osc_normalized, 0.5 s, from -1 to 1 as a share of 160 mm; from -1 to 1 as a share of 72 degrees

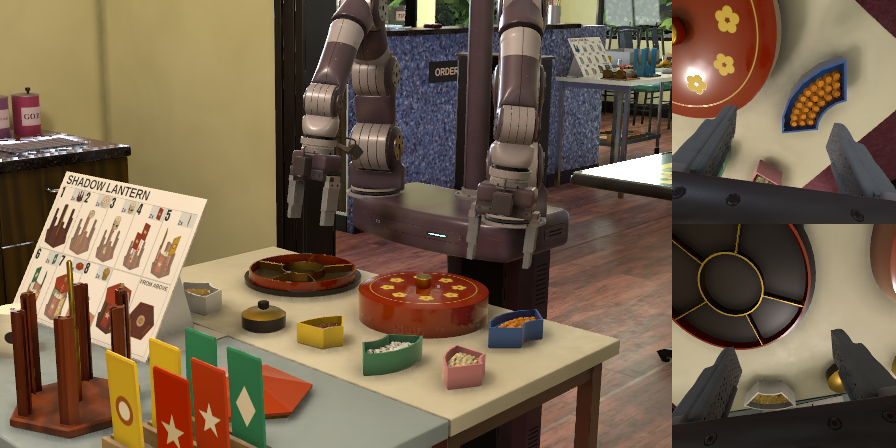R 370 -68 155, 15 0 -99, 2 100 0, 85. L 310 342 143, 8 -5 -100, -43 90 -8, 85. Base. Camera 1653 1325 583, -68 -70 -23, -72 70 0

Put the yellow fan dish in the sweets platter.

[0.196, 0.253, -0.019, -0.132, -0.024, 0.425, -0.81, -0.032, 0.194, -0.341, 0.037, 0.049, -0.302, -0.81, 0.000, 0.000, 0.000]
